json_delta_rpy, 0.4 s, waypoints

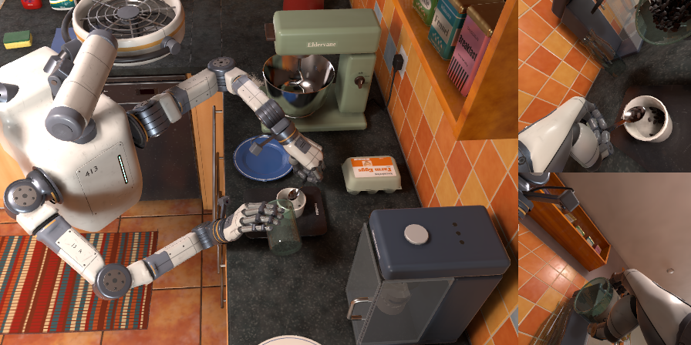R 496 196 151, 88 47 5, 0 -11 99, 66, tips 17 6 124, 21 88 125, 4 88 125, -13 88 122, -28 83 109. L 430 403 77, 9 14 -99, -99 -12 -10, 0, tips 18 -36 106, 19 -56 108, 5 -35 98, -10 -35 92, -21 -40 52. Camera 921 -368 1112, -44 50 -75, 75 66 1

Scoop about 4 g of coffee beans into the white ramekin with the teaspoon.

{"right": {"position": {"x": -0.1, "y": -0.1, "z": 0.5}, "rotation": {"roll": -0.1, "pitch": -0.1, "yaw": 0.0}, "grip": 0.54, "thumb": {"thumb_x": 0.1, "thumb_y": 32.9, "thumb_z": -5.1}, "index": {"index_x": -0.2, "index_y": -17.2, "index_z": -0.9}, "middle": {"middle_x": 0.1, "middle_y": -8.5, "middle_z": -1.0}, "ring": {"ring_x": 1.0, "ring_y": -4.0, "ring_z": -0.1}}, "left": {"position": {"x": 0.0, "y": -2.5, "z": 10.0}, "rotation": {"roll": 16.7, "pitch": 1.7, "yaw": 0.2}, "thumb": {"thumb_x": 0.4, "thumb_y": -6.0, "thumb_z": -3.1}, "index": {"index_x": 0.7, "index_y": 4.7, "index_z": -2.8}, "middle": {"middle_x": 0.0, "middle_y": -0.3, "middle_z": 0.5}, "ring": {"ring_x": -0.2, "ring_y": 0.3, "ring_z": -0.8}, "little": {"little_x": 0.5, "little_y": 0.0, "little_z": 0.6}}}
